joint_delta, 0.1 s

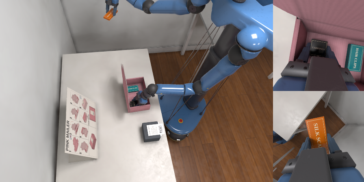R joints 57 57 49 17 -106 -89, 479 -712 1056, 22 17 -96, 61 -80 0, 56. L joints -25 10 79 -7 -58 14, 570 18 803, 50 -11 -86, -22 -98 0, 53. Torso joints 724. Base. Camera 899 614 2180, -24 -44 -87, -91 40 5

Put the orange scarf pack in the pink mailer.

R491447583503485535495 L500500500500500500515 B500500500
